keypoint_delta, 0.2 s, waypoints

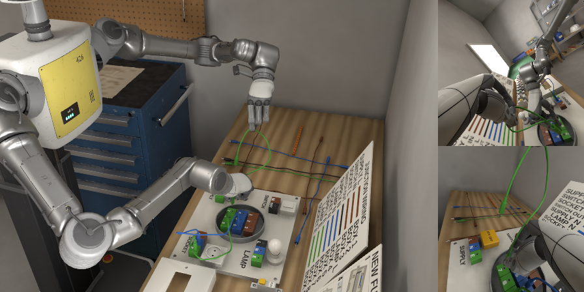R 16 879 1025, -13 93 34, 89 -3 45, 0, tips 17 40 134, 18 61 135, 7 49 68, -11 47 60. L 82 670 1075, -5 94 -34, 13 34 93, 0, tips 19 -47 123, 21 -58 125, 7 -49 68, -11 -47 60. Base. Camera 966, -2 56 83, 100 3 0

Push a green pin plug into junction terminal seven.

R500502500t505537481i507464479m500500500r500500500 L500500500t502484492i501516491m500501500r500501500
